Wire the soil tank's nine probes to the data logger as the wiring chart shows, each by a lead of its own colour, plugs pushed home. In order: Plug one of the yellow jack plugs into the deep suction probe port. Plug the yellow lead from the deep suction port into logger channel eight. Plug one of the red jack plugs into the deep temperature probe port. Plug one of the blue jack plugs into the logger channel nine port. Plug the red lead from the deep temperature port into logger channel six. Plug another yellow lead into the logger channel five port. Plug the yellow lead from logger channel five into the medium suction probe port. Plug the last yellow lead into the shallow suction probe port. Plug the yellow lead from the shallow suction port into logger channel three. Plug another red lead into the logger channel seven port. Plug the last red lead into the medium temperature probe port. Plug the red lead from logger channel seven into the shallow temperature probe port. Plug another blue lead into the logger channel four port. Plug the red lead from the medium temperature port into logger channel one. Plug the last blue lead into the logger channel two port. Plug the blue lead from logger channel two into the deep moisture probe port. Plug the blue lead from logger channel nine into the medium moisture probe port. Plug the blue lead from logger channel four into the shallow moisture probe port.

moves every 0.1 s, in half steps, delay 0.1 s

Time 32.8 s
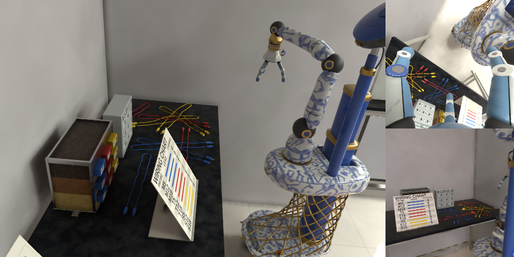C530 R611660673500600500514500401142t500418647i571541647m429541647e668619619

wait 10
Rt500506500i495497500m505497500
Rt500512500i490494500m510494500
Rt500511500i490494500m510494500
Rt500509499i491495499m509495499
Rt500506500i491495500m509495500
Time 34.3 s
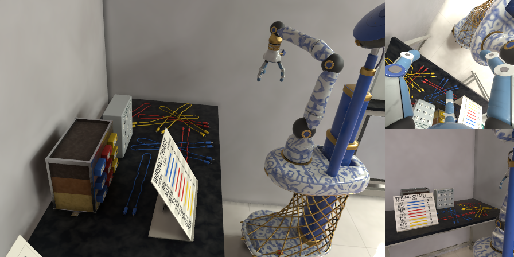C530 R611660673500600500514500401123t500430647i560535647m440535647e668619619

Rt500505500i490495500m510495500
Rt500506500i490494500m510494500
Rt500507500i490494500m510494500
Rt500508500i490494500m510494500
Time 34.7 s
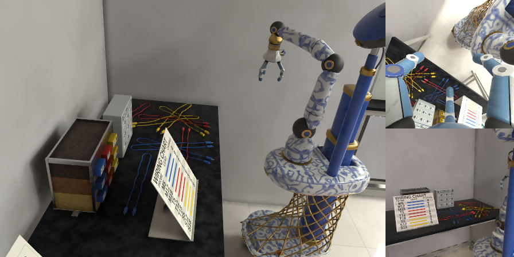C530 R611660673500600500514500401100t500438647i548528647m452528647e668619619

Rt500508500i490494498m510494498
Rt500508500i490494494m510494494 B503503500
Rt500508500i490494490m510494490 B509510500
Rt500508500i489494488m511494488 B516518500
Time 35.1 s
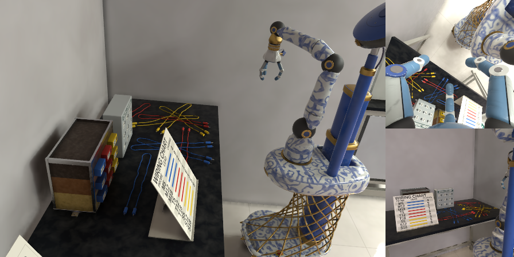C530 R610661672500600499514499401069t500449647i533519641m467519641e667619617

Rt500511495i492495492m508495492 B523525500
Rt500512491i497498496m503498496 B529531500
Rt500511488i498499499m502499499 B535538500
Rt500511492i498499499m502499499 B540544500
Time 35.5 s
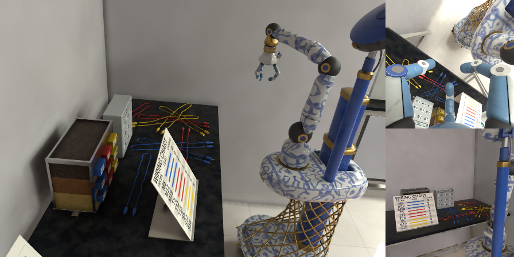C530 R602661660500600499514499401049t500463640i526515633m474515633e660619607

Rt500509499i491495496m509495496 B544548501
Rt500498502i499500500m501500500 B545549501
Rt500499498 B546551500
Rt500500496 B545550500
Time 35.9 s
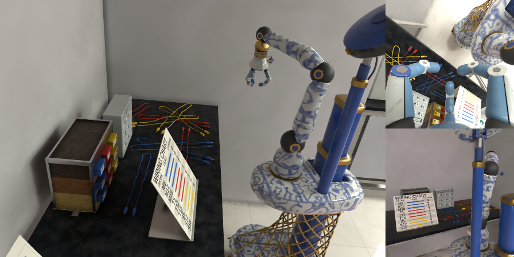C530 R584661633500600500514500401041t500468636i523514632m477514632e641619578

Rt500502497i497498498m503498498 B543547500
Rt500507497i489493493m511493493 B541544500
Rt500501499i502501500m498501500 B537539500
Rt500499500 B531534500
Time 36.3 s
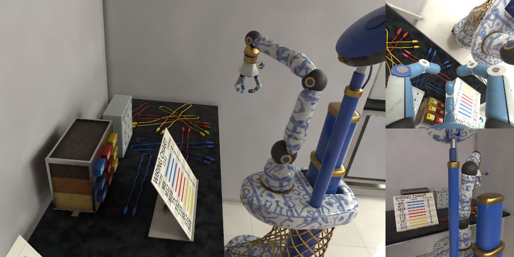C530 R570660614500600500514500401029t500473632i518510629m482510629e629619562

Ri507504504m493504504 B524527500
B518520500
B511511501
R502500504500500500500
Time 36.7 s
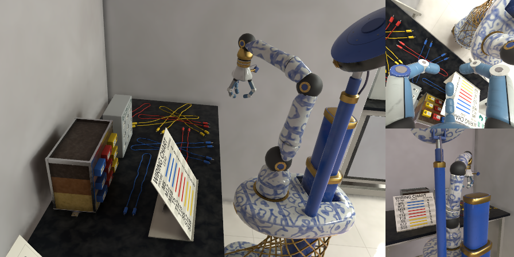C530 R563660602500600500514500401042t500471632i525514633m475514633e620619549

R502500502
hold
hold
hold
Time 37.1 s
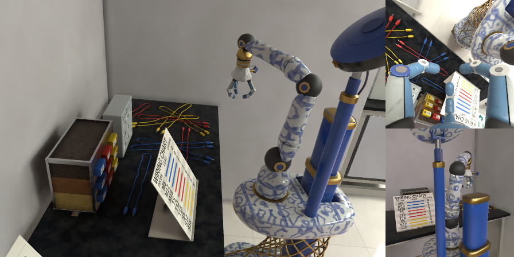C530 R562661602500600500514500401042t500470632i525514633m475514633e619619547

hold
R484502482502504502500
R466504462502508504500
R447508445504514506500
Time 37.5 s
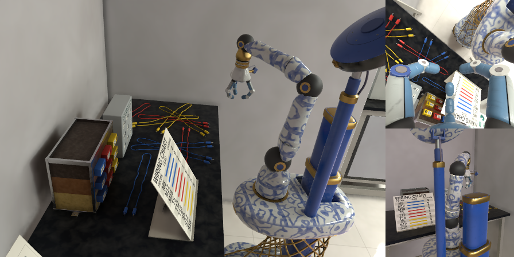C530 R560661600499600501512501401042t500470632i525514633m475514633e620619547

R433510431504518508500
R423512417504520510500
R417512411506522512500
R415510411506522510500
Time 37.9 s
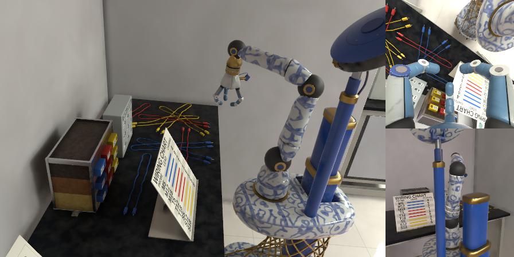C530 R543664582493600506496506400042t500470632i525514633m475514633e620619546

R415512409504522508500
R413512409502522504500
R415512409496522498500
R413512411488522492500
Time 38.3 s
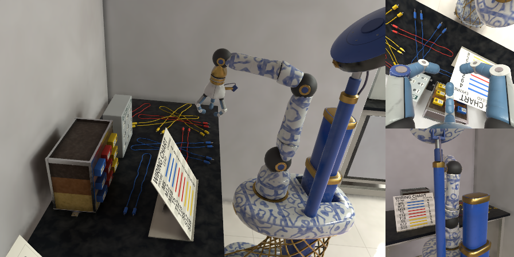C530 R525666563493599509480507402042t500471632i525514633m475514633e609618544

R411514409480522486500
R411514411472522482500
R411514413466522482500
R413514413460522485500
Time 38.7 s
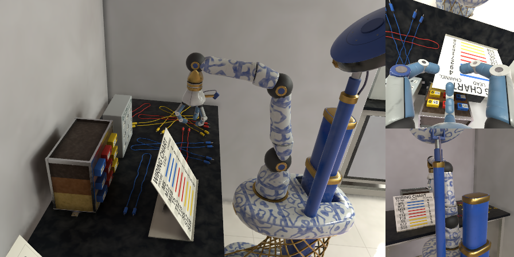C530 R509669546505600494466496406042t500471632i525514633m475514633e590619543

R413516413458522485500
R419516421460520489500
R429514431464518492500
R445510445470514496500
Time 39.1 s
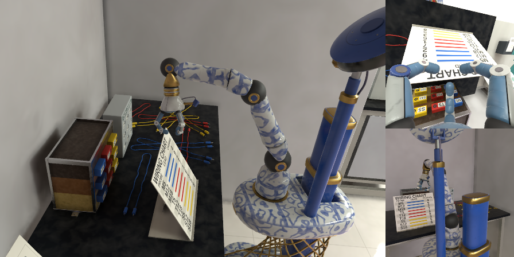C530 R490672526512592463449474418042t500471632i525514633m475514633e563629542

R462508462478510498500
R480504480486506500500
hold
hold
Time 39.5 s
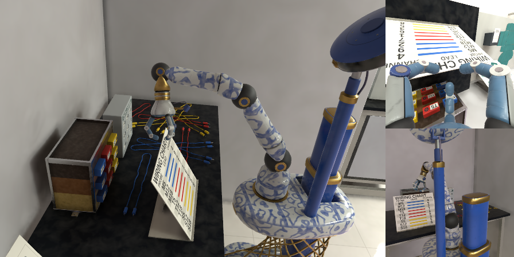C530 R484673520511588453445466424042t500471632i525514633m475514633e558632542

hold
R494514492
R490530484
R492540478
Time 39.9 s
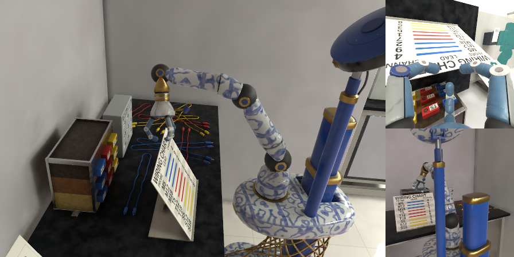C530 R484675519511587453445465424042t500471632i525514633m475514633e558632542

R496540478
R500538480
R502538480
R504534482
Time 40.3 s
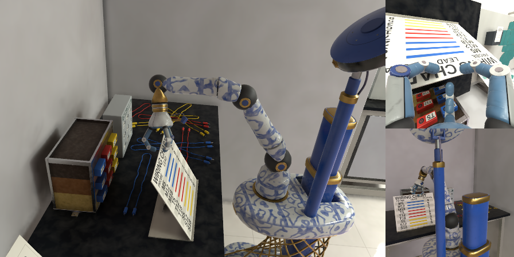C530 R483684514511587452445465424042t500471632i525514633m475514633e558632541

R504528484
R504516490
hold
R500500500
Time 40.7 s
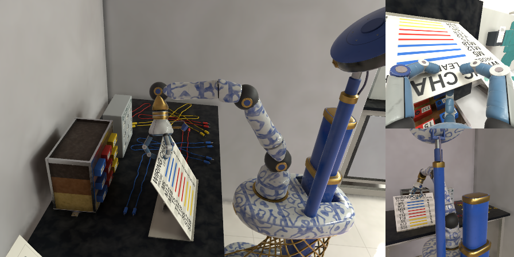C530 R484689511510587453445466424042t500471632i525514633m475514633e559632540

Rt500504500i497499500m503499500
Rt500507500i496497500m504497500
Ri496497500m504497500
Ri496497500m504497500
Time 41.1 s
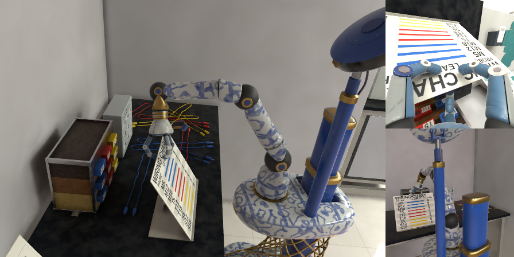C530 R484689512510587453445466424035t500475632i522513633m478513633e559632540

Rt500502500i495498500m505498500
Rt500502500i495498500m505498500
Rt500503500i495498500m505498500
Rt500504500i496497500m504497500
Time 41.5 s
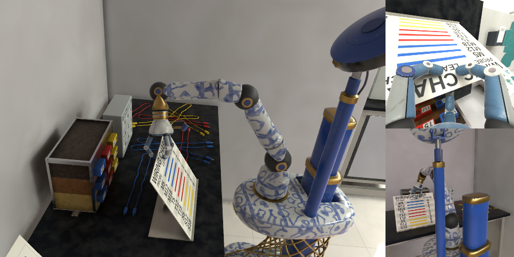C530 R484689512510587453445466424025t500478633i517510633m483510633e559632540

Rt500504500i496497500m504497500
Rt500504500i496497500m504497500
Rt500504500i495497500m505497500
Rt500505500i495497500m501500500
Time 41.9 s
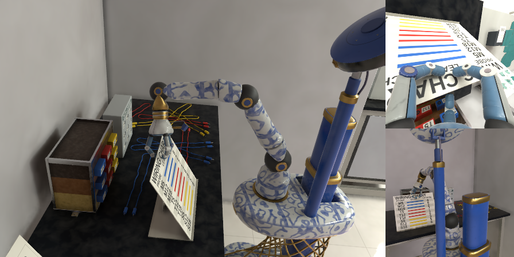C530 R484689512510587453445466424015t500482633i512507633m487507633e559632540

Rt500505500i495497500m500500499
Rt500506500i495497500
Rt500506500i495497500
Rt500506499
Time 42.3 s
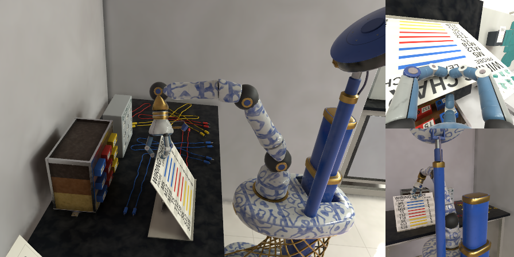C530 R484689512510587453445466424007t500488634i506503633m486508634e559632540

Rt500506499
Rt500506499i499500499
Rt500507494i491495492m510494493
Rt500512489i484490484m517490486
Rt500515485i479487477m523487479
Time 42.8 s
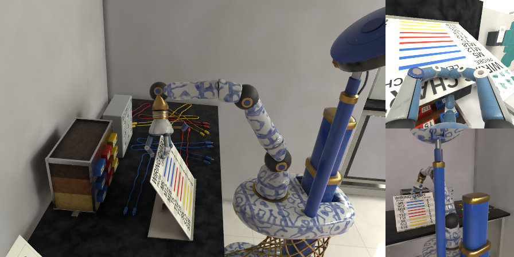C530 R484689512510587453445466424003t500492633i504503633m486508633e559632540

Rt500511490i483490484m518490485
Rt500510492i485491487m516492488
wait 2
R520490500
R542480499
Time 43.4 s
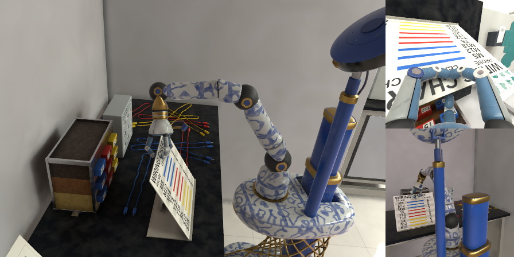C530 R484689511511587453445466424002t500493632i504502632m487506632e559632540

R558472497
R562470495
R566470495t500511491i484491485m516492487
R570468497t500512490i482490483m518491486
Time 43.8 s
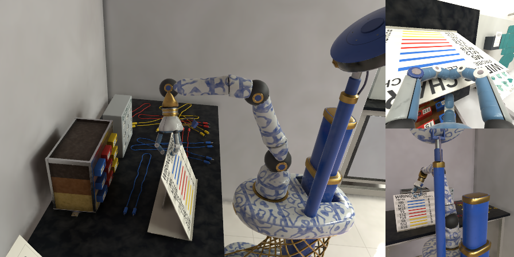C530 R496683511510587453445466424001t500493632i504502632m488506632e574624540

R560456495500502500500t500514489i480489481m519490484
R542446487500506500500t500514488i479488479m520490483
R519456460500522500500
R505476432498540500500
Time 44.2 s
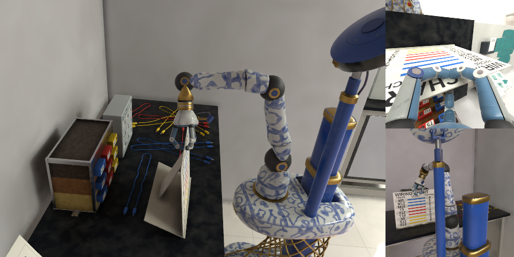C530 R507675509509588453443465425000t500493632i504502632m489505631e583621541

R497490418498548500500
R495494416498550502500
R495498416498552502500
R495498414498552502500
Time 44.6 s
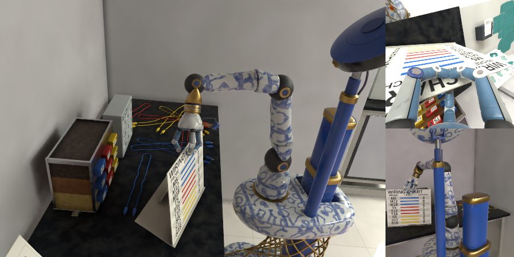C530 R506672490492588452420466451000t500493632i505502632m489505631e592619539

R493496416500552502500
R491496414500552502500
R491496414498552504500
R489496414498552504500
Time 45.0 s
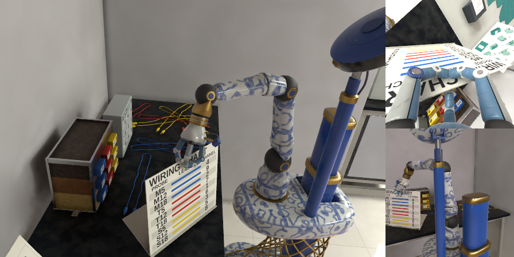C530 R504672475477588458408467480000t500493632i505502632m489505631e593619537

R489496416498552502500
R489496414498552504500
R489496414498552504500
R487496414498552504500
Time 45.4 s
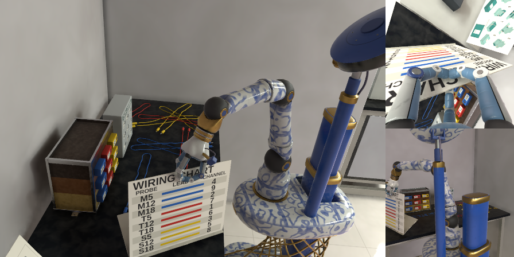C530 R502672455461588472408466520000t500493632i505501632m489505631e585622526

R485500416498552502500
R487508422498546502500e469540410
R493528450500530502500
R498542484500514504500
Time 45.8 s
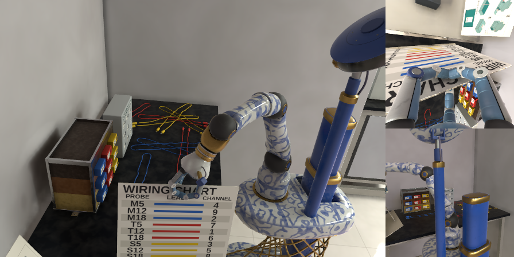C530 R499674438454588486420466550000t500493632i505502632m489505631e578629510

R498540526500506502500
R503530554
R505524564
R503526564
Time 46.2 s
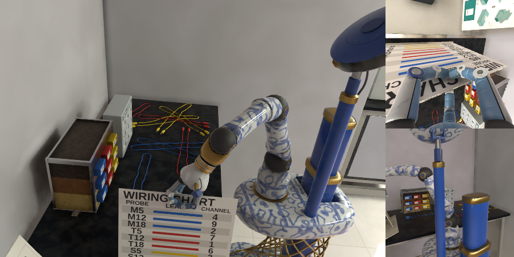C530 R498681443453587489423465554000t500493632i505502632m489505631e581627513

R503530558
R501532550
R501532544
R500526538
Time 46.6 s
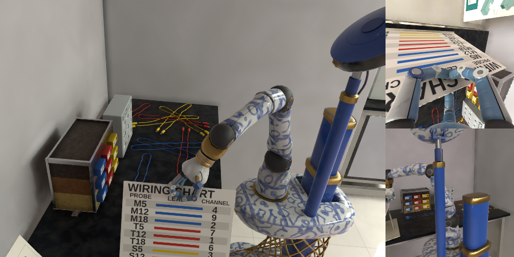C530 R499686456452587488423465554001t500493632i504502632m488506632e586623522

R500516522
R500506508
hold
hold
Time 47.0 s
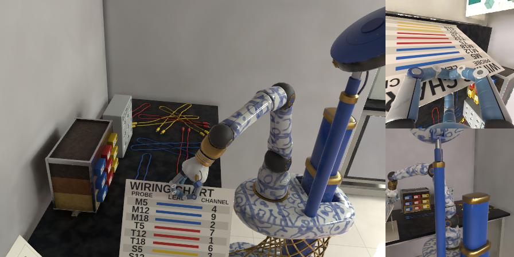C530 R500689461453587488423466554001t500493632i504502632m487505632e588622525

R498502498t500511490i483490483m519491484
Rt500499496i497499493m507498492
Rt500484502i515509500m493506499
Rt500482502i519512502m488509501
Rt500479503i519511503m487510502
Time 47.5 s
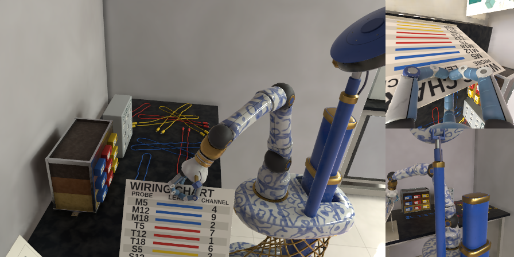C530 R499689461453587489423465554014t500484632i510506630m484508631e587622525

Rt500490501m490508502
Rt500496499m497503500
Rt500501500m501500500
Rt500501500
Rm501499500
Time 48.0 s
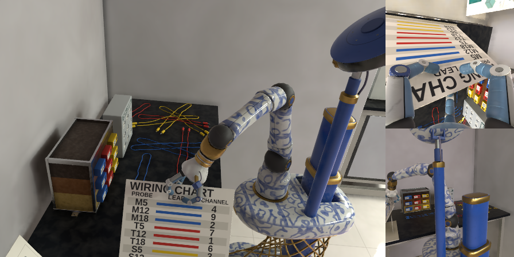C530 R499689461453587489423465554042t500471633i525514632m475515633e587622525

hold
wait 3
R512478504
R522454510t500503500i498499501m502498500
R528436518500498498500t500506500i496498501m504497500
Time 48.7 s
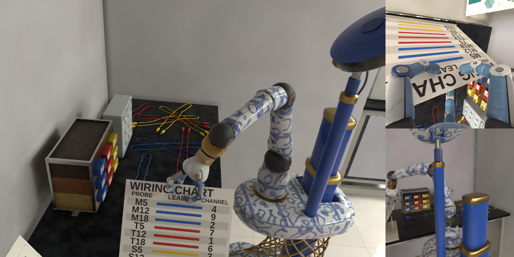C530 R501686461453587489423465554042t500471633i525514632m475515633e588621525

R522432530500496496500m504497500
R485454558502492488500t500504500i495497500m505498500
R445482587504488482500t500503500m504498500
R421502601506486478500t500498499i499499499m501500499
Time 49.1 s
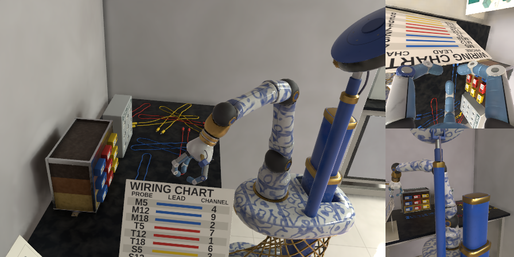C530 R501675470458590487419469550030t500477633i520512633m480512633e592620530

R419506601508484478500t500503497i494496496m506497496
R419504603508484480500t500501500i499499500m501499500
R419506601508484480500t500503499i496498498m504498499
R421506599510486482500t500507497i490494494m510494495
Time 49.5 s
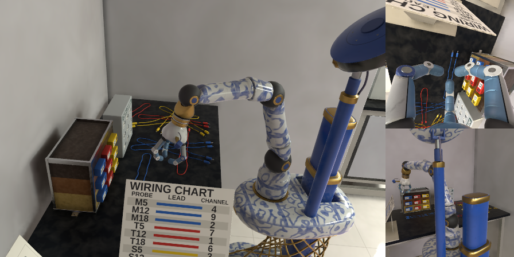C530 R485676493474596487410481539024t500479632i517509631m483510631e580623530

R421508599510486482500t500501500i499499500m501499500
R427514603510484486500t500498502i504503503m496502503
R435524607508484490500
R451538611504484496500
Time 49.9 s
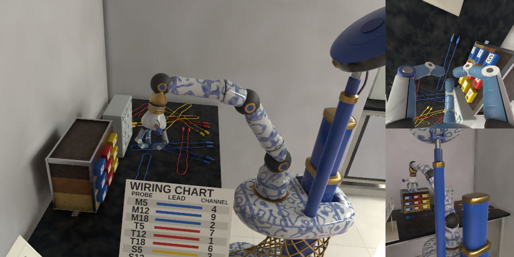C530 R469678515487599490404490526020t500480632i515509631m485509631e559632531

R467554610498484500500
R487564606494486506500
R497572604490486510500
R505578604486486512500
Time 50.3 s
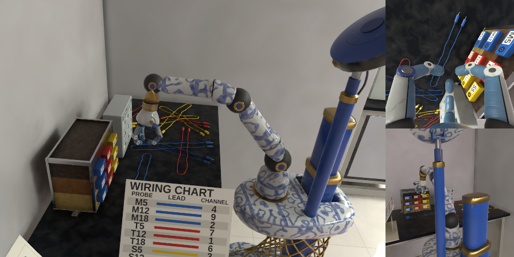C530 R463691538487598486402489516025t500479632i517511632m483510633e553636540

R507580604484486512500
R507578602484486512500
R507580602484486510500
R507580602482484508500
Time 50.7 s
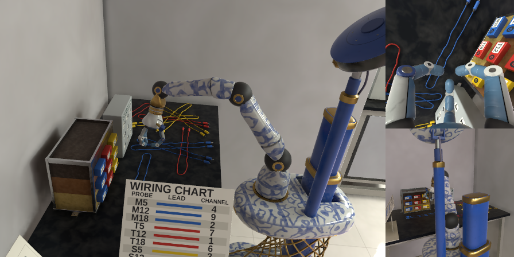C530 R465708560480594473402481508025t500479633i517511632m482510633e556635552

R505578600482486508500
R505574592484488506500
R505566582486488504500
R503552566488490504500
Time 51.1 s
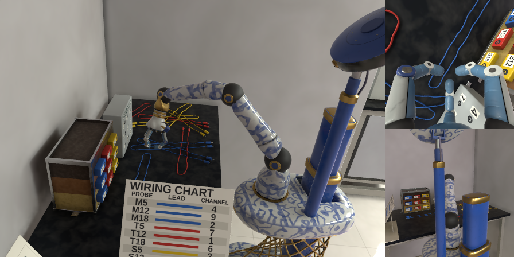C530 R466724580478589459403477501025t500479633i517511632m482510633e551643568

R503538548490494504500
R502518522
hold
R500500500
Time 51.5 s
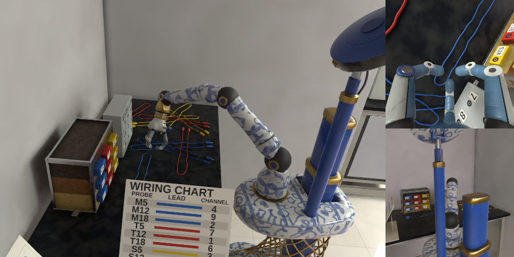C530 R467730588478585453403474498025t500479633i517511632m482510633e548651578

hold
hold
B500497500
B499491500
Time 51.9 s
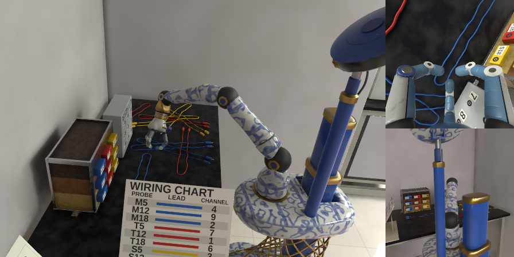C530 R467730589478586453403474498025t500479633i517511632m482510633e548651578

B497483500
B496477500
B495471501
B494465501
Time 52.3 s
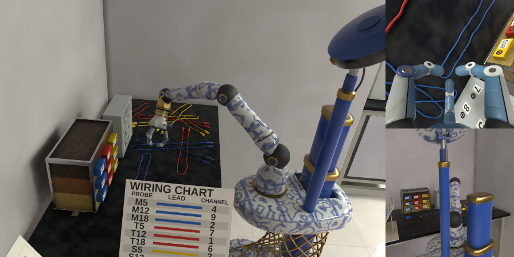C530 R467730597478586453403474498025t500479633i517511632m482510633e548651584

B493460500
B492456500
B492454501
B491451501
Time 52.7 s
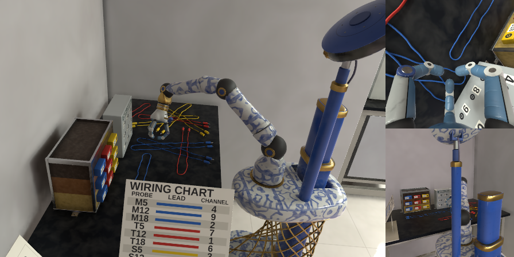C530 R467730614478586453403474498025t500479633i517511632m482510633e548651601

B491449500
B491448500
B491449501
B491451501
